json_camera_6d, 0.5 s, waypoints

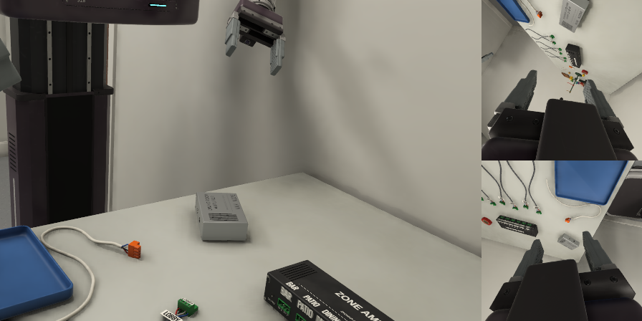R -286 -89 562, 36 85 39, -77 4 64, 71. L 25 -194 929, -7 81 -58, 89 32 33, 84. Camera 1196, 11 -94 -33
{"right": {"position": [-0.286, -0.089, 0.562], "rotation": [-0.526, 0.527, -0.668, -0.770, 0.038, 0.637], "gripper": 0.071}, "left": {"position": [0.025, -0.194, 0.929], "rotation": [-0.453, 0.491, 0.744, 0.889, 0.315, 0.333], "gripper": 0.084}}

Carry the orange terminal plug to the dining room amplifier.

{"right": {"position": [-0.234, -0.020, 0.627], "rotation": [0.032, 0.499, -0.866, -0.995, 0.099, 0.020], "gripper": 0.040}, "left": {"position": [0.018, -0.156, 0.916], "rotation": [-0.888, 0.123, 0.443, 0.423, 0.597, 0.681], "gripper": 0.070}}
